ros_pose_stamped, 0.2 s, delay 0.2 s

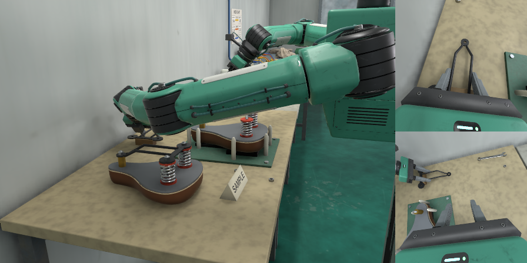R 513 -245 191, 61 1 -79, 2 -100 0, 46. L 739 -61 29, 4 -66 -75, -100 -6 0, 50. Base. Camera 118 969 414, 37 -88 -31, -93 -38 -3
right_pose: {position: {x: 0.5135, y: -0.2450, z: 0.1912}, orientation: {x: -0.946, y: -0.009, z: -0.325, w: 0.002}}
right_gripper: {position: 0.0459}
left_pose: {position: {x: 0.7395, y: -0.0615, z: 0.0291}, orientation: {x: 0.683, y: -0.640, z: 0.256, w: 0.242}}
left_gripper: {position: 0.0496}
base: {forward: 0.0000, left: 0.0000, turn_left: 0.000}

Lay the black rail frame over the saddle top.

right_pose: {position: {x: 0.5135, y: -0.2449, z: 0.1911}, orientation: {x: -0.946, y: -0.009, z: -0.325, w: 0.002}}
left_pose: {position: {x: 0.7326, y: -0.0608, z: 0.0514}, orientation: {x: 0.693, y: -0.628, z: 0.263, w: 0.238}}
left_gripper: {position: 0.0397}
base: {forward: 0.0001, left: 0.0000, turn_left: 0.000}
